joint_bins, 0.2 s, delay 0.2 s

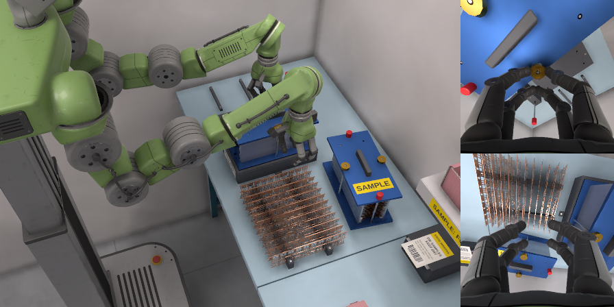R joints -2 14 83 14 122 145 25, 583 -178 237, 0 0 -100, -17 99 0, 34, tips 18 -25 146, 18 25 146, -18 25 146, -18 -25 146. L joints -12 23 57 32 121 146 90, 607 90 197, 0 0 -100, -74 68 0, 17, tips 19 17 146, 18 -16 145, -18 -7 146, -18 2 146. Torso joints 790. Base. Camera 147 -971 1278, 20 62 -76, 94 -33 -3

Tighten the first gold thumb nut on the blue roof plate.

128 128 128 128 128 128 128 70 128 128 128 128 128 128 128 128 128 128 128 128 128 128 129 126 128 127 121 4 128 128 128 128 128 128 128 128 128 128 128 128 128 128 128 128
